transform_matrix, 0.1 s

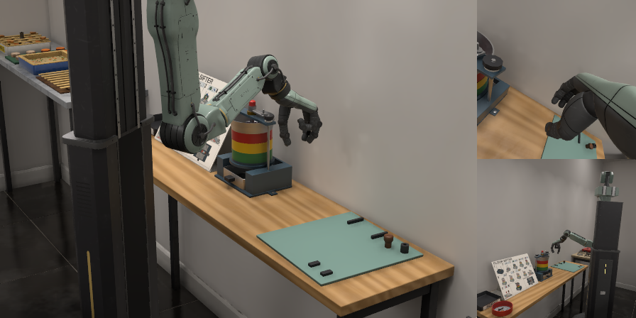R 222 454 230, 3 0 -100, 60 80 2, 47, tips 19 24 149, 31 88 150, 8 91 150, -13 49 79. Base. Camera 987 -1582 966, -40 85 -35, 91 42 0
matrix: -0.798 0.602 0.026 0.222 0.603 0.798 0.002 0.454 -0.019 0.017 -1.000 0.230; gripper: 0.047; thumb: 0.019 0.024 0.149; index: 0.031 0.088 0.150; middle: 0.008 0.091 0.150; ring: -0.013 0.049 0.079
base: 0.000 0.000 0.000

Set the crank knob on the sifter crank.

matrix: -0.818 0.574 0.026 0.270 0.574 0.819 0.003 0.427 -0.019 0.018 -1.000 0.206; gripper: 0.041; thumb: 0.019 0.026 0.149; index: 0.031 0.084 0.150; middle: 0.008 0.086 0.150; ring: -0.014 0.048 0.079
